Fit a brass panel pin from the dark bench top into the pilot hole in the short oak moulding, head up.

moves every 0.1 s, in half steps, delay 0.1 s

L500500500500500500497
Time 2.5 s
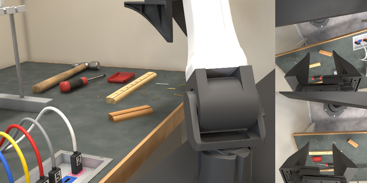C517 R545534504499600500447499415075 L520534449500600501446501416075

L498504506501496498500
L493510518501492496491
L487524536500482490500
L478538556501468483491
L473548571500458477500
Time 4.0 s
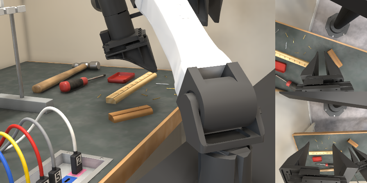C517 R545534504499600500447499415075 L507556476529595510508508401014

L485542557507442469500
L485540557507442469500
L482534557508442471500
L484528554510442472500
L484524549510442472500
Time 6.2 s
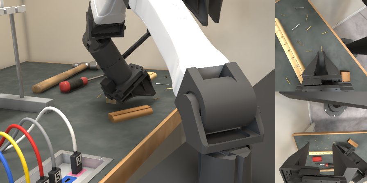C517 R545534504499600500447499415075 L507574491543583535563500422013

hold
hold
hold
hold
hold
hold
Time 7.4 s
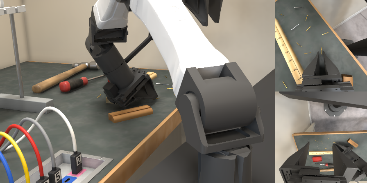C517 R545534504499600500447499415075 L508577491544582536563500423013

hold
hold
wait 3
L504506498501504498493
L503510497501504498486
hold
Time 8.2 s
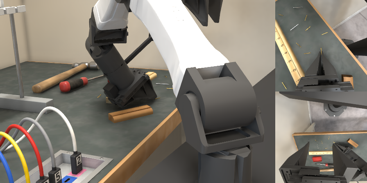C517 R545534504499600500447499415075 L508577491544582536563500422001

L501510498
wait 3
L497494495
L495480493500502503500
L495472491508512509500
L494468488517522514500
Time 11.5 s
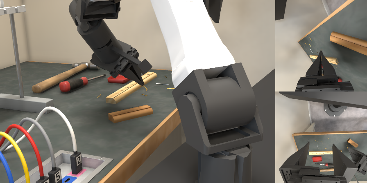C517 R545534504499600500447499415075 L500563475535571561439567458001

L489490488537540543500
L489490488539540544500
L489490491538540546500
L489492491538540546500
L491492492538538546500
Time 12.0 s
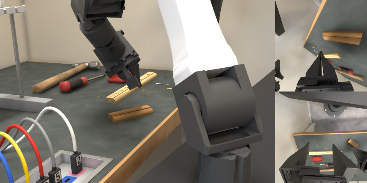C517 R545534504499600500447499415075 L499562470533567566419556484001

L491494492538538546500
L491494495538538546500
L491494498536538547500
L490494500538536549500
L492496501537536550500
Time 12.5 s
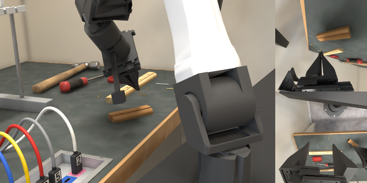C517 R545534504499600500447499415075 L498563466532563571407535510001

L493498502536534547500
L492504504530528540500
L490508502525520530500
L491506505
hold
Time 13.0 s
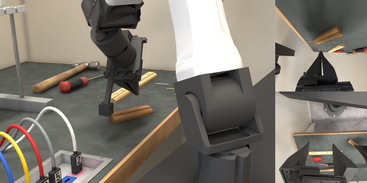C517 R545534504499600500447499415075 L498566464530559574405511530001

hold
L495492509
hold
hold
hold
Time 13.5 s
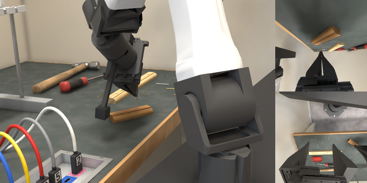C517 R545534504499600500447499415075 L497566464529558576406505532001

L502500504506500499500
L505504504507498498500
L505508507508496496500
L504506508
L501502508508496496500
hold
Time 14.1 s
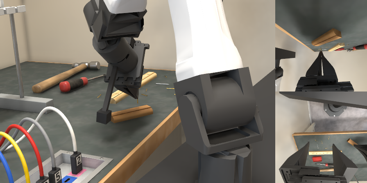C517 R545534504499600500447499415075 L498568464529556577405506531001

hold
hold
hold
hold
L503500503
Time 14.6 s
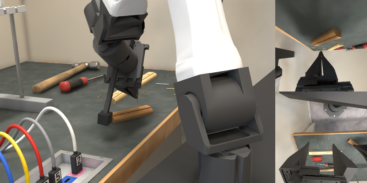C517 R545534504499600500447499415075 L497568465528554579405505530001

hold
hold
L502508501
L503512500500502497500
L503512500
L504508501
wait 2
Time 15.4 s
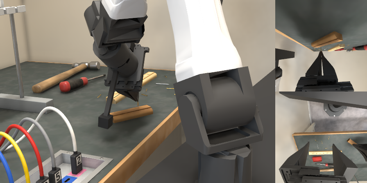C517 R545534504499600500447499415075 L497569464529555579405506530001

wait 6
L502500504503500500500
L502502504
L500504503
L500506503
L500506503
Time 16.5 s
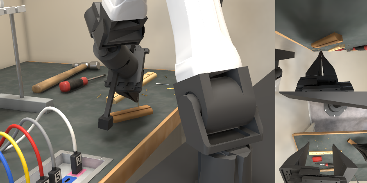C517 R545534504499600500447499415075 L498570465529555579405506531001

hold
hold
hold
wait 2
L499504502503502500500
L497506503503504503500
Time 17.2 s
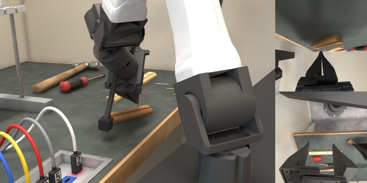C517 R545534504499600500447499415075 L498571465529554579405506531001

L500508503
L500508503
L502506504
L500506503
hold
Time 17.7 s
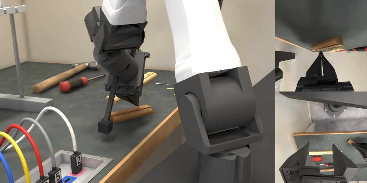C517 R545534504499600500447499415075 L497572465529554579405505531001

hold
hold
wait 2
L502498501502502501515
L502496501
hold
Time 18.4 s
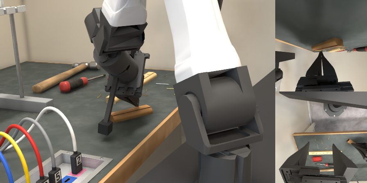C517 R545534504499600500447499415075 L497573465529554579405505532007

L500494500502502501504
L498484499
L499468494502502501513
L495438483
L491412470500502500507
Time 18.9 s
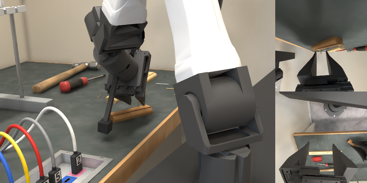C517 R545534504499600500447499415075 L497571465529554579405504532033

L486398453
L489400440
L493424438
L501452444489506494500
L508480458
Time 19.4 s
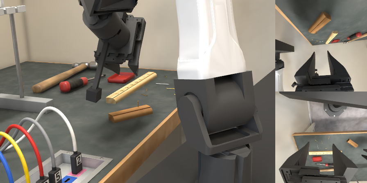C517 R545534504499600500447499415075 L493551460526551582405500530040

hold
hold
hold
hold
hold
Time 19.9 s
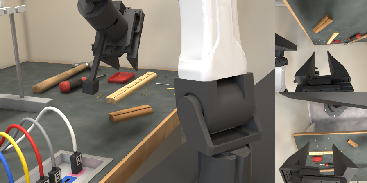C517 R545534504499600500447499415075 L493549455529554579405504532040

hold
hold
hold
hold
hold
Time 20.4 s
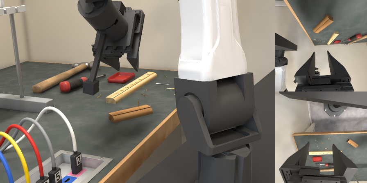C517 R545534504499600500447499415075 L493549455529554579405504532040

hold
hold
hold
hold
hold
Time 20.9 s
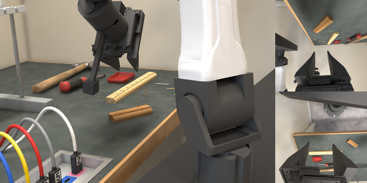C517 R545534504499600500447499415075 L493549455529554579405504532040

done
